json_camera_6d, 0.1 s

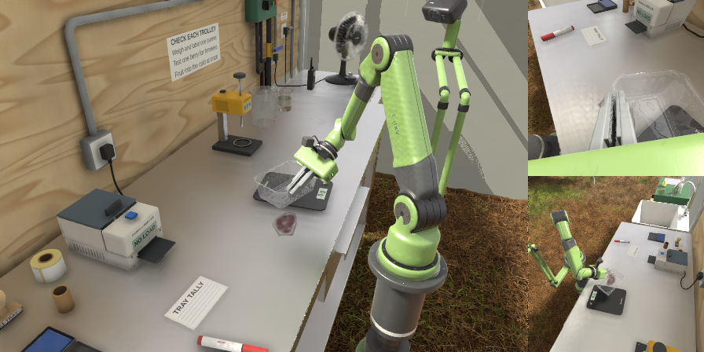R 63 50 1008, -66 74 -11, -69 -53 50, 5. Camera 647, -1 -86 -50
{"arm": {"position": [0.063, 0.050, 1.008], "rotation": [-0.307, -0.406, -0.861, -0.686, -0.533, 0.496], "gripper": 0.005}}

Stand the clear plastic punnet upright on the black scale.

{"arm": {"position": [0.053, 0.024, 1.057], "rotation": [-0.397, -0.441, -0.805, -0.538, -0.598, 0.594], "gripper": 0.002}}
